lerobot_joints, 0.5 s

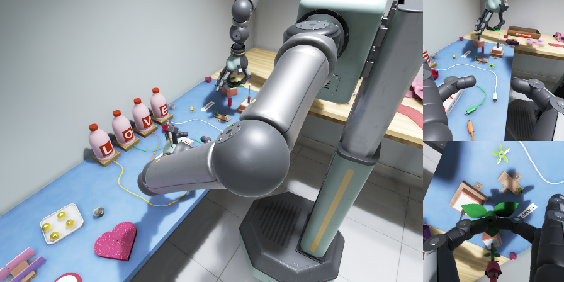R joints 109 22 -114 125 -70 1 151, 415 -94 960, 8 -5 -100, 78 62 3, 7, tips 0 -16 129, 23 85 143, 0 8 131, -23 83 143. L joints 85 97 -125 107 -14 67 127, 350 319 993, 13 -98 -14, -99 -14 0, 46, tips 0 33 129, 23 -96 135, 0 -31 131, -23 -103 129. Torso joints 767. Base. Camera -28 801 1492, 42 -63 -65, -85 -52 -4
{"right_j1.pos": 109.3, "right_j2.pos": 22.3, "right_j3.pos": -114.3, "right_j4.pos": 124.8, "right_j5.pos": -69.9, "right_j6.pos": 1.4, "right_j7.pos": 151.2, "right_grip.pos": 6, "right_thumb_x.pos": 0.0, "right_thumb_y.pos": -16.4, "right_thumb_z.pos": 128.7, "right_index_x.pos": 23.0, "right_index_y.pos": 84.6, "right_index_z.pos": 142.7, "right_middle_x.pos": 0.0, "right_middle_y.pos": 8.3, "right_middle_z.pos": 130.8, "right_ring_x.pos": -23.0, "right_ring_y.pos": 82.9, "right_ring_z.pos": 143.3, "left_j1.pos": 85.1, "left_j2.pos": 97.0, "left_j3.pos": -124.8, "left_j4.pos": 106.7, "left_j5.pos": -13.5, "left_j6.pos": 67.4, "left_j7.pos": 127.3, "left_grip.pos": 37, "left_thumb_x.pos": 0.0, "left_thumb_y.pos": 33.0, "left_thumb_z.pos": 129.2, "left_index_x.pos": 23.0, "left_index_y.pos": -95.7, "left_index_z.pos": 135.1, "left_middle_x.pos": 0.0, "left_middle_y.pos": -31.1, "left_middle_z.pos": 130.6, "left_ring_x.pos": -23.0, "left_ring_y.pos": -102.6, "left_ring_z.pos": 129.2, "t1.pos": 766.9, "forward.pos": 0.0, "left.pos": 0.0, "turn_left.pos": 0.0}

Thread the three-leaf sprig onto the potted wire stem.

{"right_j1.pos": 111.1, "right_j2.pos": 36.7, "right_j3.pos": -119.6, "right_j4.pos": 133.8, "right_j5.pos": -71.6, "right_j6.pos": -3.9, "right_j7.pos": 143.1, "right_grip.pos": 0, "right_thumb_x.pos": 0.0, "right_thumb_y.pos": -12.0, "right_thumb_z.pos": 126.3, "right_index_x.pos": 23.0, "right_index_y.pos": 89.4, "right_index_z.pos": 139.3, "right_middle_x.pos": 0.0, "right_middle_y.pos": 0.4, "right_middle_z.pos": 126.3, "right_ring_x.pos": -23.0, "right_ring_y.pos": 82.6, "right_ring_z.pos": 143.5, "left_j1.pos": 85.1, "left_j2.pos": 97.0, "left_j3.pos": -124.8, "left_j4.pos": 106.5, "left_j5.pos": -13.6, "left_j6.pos": 67.5, "left_j7.pos": 127.4, "left_grip.pos": 37, "left_thumb_x.pos": 0.0, "left_thumb_y.pos": 33.2, "left_thumb_z.pos": 129.5, "left_index_x.pos": 23.0, "left_index_y.pos": -99.7, "left_index_z.pos": 131.5, "left_middle_x.pos": 0.0, "left_middle_y.pos": -31.2, "left_middle_z.pos": 130.5, "left_ring_x.pos": -23.0, "left_ring_y.pos": -102.6, "left_ring_z.pos": 129.4, "t1.pos": 766.2, "forward.pos": 0.0, "left.pos": 0.1, "turn_left.pos": 0.0}
